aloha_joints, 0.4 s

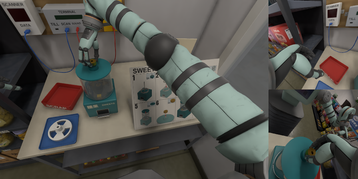R joints 99 17 -45 30 161 -142 -37, 547 -11 287, 0 1 -100, -70 71 0, 22, tips 15 22 104, 18 56 106, 3 58 105. L joints 48 62 -17 132 87 -125 153, 496 240 287, 40 -40 -82, -70 -71 0, 46, tips 13 -10 105, 18 -68 105, 3 -69 105. Torso joints 246. Base. Head -19 42. Camera 134 -28 569, 62 -24 -75, -32 -95 4
[0.836, 1.083, -0.294, 2.303, 1.526, -2.187, 2.675, 0.57, 0.013, -0.010, 0.105, 0.018, -0.068, 0.105, 0.003, -0.069, 0.105, 1.734, 0.288, -0.790, 0.517, 2.803, -2.484, -0.645, 0.28, 0.015, 0.022, 0.104, 0.018, 0.056, 0.106, 0.003, 0.058, 0.105, 0.246, 0.000, 0.000, 0.000, -0.332, 0.733]

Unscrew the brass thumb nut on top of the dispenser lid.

[0.834, 1.081, -0.292, 2.299, 1.522, -2.184, 2.669, 0.58, 0.012, -0.010, 0.104, 0.018, -0.069, 0.105, 0.004, -0.069, 0.105, 1.741, 0.278, -0.790, 0.490, 2.803, -2.490, -0.654, 0.09, 0.009, 0.036, 0.100, 0.017, 0.045, 0.102, 0.003, 0.052, 0.103, 0.246, 0.000, 0.000, 0.000, -0.329, 0.733]
